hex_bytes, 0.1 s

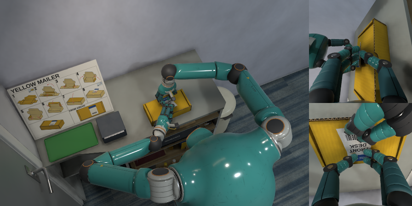R 5 1410 781, -7 100 -3, -91 -8 -40, 12, tips 0 -15 144, 12 15 146, -12 13 146. L 31 1401 724, 35 29 89, 18 91 -37, 0, tips 0 6 145, 12 -9 146, -12 -9 146. Base. Camera 2332, -3 88 47, 100 4 0

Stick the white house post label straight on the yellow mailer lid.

800800800800800800FFF8008157EE8007F07F18007F47FA8088017FA800800800FA98008138038007EB8028007E47FE800800800
